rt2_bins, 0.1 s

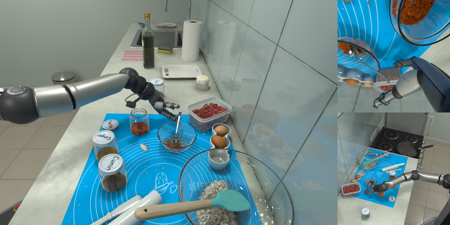R 647 -524 71, 36 -92 -12, 39 26 -88, 81, tips 12 -10 103, 19 89 104, 5 90 106, -8 34 55. Camera 221 -879 472, 59 55 -59, 70 -72 3

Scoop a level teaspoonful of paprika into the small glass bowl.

0 128 128 128 128 128 128 0 128 129 128 128 127 128 128 128 128 128 128 128
